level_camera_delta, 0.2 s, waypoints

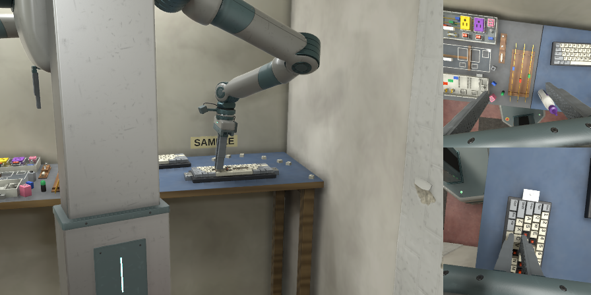R -8 483 1723, -12 99 -3, -21 0 98, 16. L -547 261 1703, 0 100 0, 89 0 46, 128. Base. Camera 1334, 0 24 97, 100 0 0

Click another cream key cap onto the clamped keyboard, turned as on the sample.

R500508500500500500494 L500500500 B500500500
